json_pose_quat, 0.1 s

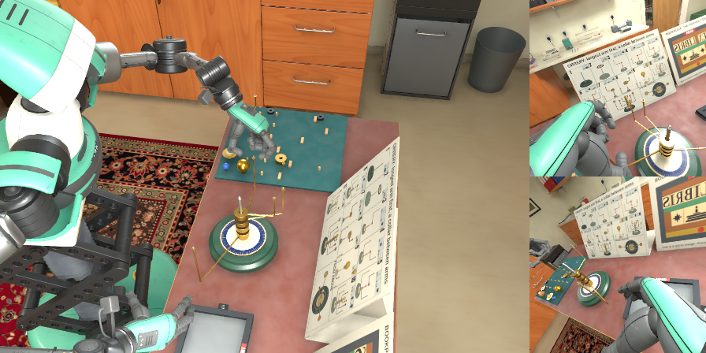R 296 -336 923, -9 88 -48, 96 -5 -27, 96, tips 15 -12 123, 21 106 124, 4 106 125, -13 107 122, -28 104 102. L 499 -4 972, -11 -35 -93, -95 32 -1, 23, tips 16 -20 107, 16 -74 107, 7 -43 74, -10 -40 66, -21 -40 59. Base. Camera 493 -870 1869, 3 67 -74, 100 -7 -2
{"right": {"position": [0.296, -0.336, 0.923], "rotation": [0.428, -0.669, -0.539, -0.281], "gripper": 0.096, "thumb": [0.015, -0.012, 0.123], "index": [0.021, 0.106, 0.124], "middle": [0.004, 0.106, 0.125], "ring": [-0.013, 0.107, 0.122], "little": [-0.028, 0.104, 0.102]}, "left": {"position": [0.499, -0.004, 0.972], "rotation": [0.149, 0.573, -0.798, 0.113], "gripper": 0.023, "thumb": [0.016, -0.020, 0.107], "index": [0.016, -0.074, 0.107], "middle": [0.007, -0.043, 0.074], "ring": [-0.010, -0.040, 0.066], "little": [-0.021, -0.040, 0.059]}, "base": [0.000, 0.000, 0.000]}

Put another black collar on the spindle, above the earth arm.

{"left": {"position": [0.514, 0.028, 0.967], "rotation": [0.135, 0.638, -0.749, 0.120], "gripper": 0.022, "index": [0.016, -0.072, 0.107], "middle": [0.007, -0.044, 0.073], "little": [-0.021, -0.040, 0.060]}}
